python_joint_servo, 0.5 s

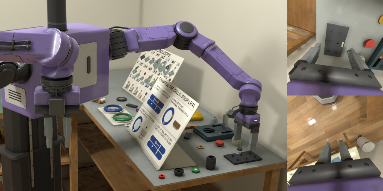R joints 156 65 36 115 80 108 -135, 431 -322 338, 0 0 -100, 68 74 0, 28. L joints 110 65 34 74 93 67 -138, 494 539 71, 0 0 -100, -88 47 0, 86. Torso joints 790. Base. Camera 1122 -895 742, -59 75 -31, 78 63 4
right.servo_j([2.720, 1.141, 0.627, 2.002, 1.391, 1.890, -2.356])
right.gripper.move(0.028)
left.servo_j([1.928, 1.141, 0.593, 1.292, 1.619, 1.174, -2.416])
left.gripper.move(0.086)
torso.move(0.790)
base.move(0.000, 0.000, 0.000)

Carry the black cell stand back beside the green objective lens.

right.servo_j([2.721, 1.142, 0.627, 2.003, 1.390, 1.890, -2.356])
left.servo_j([2.073, 1.179, 0.558, 1.344, 1.544, 1.296, -2.437])
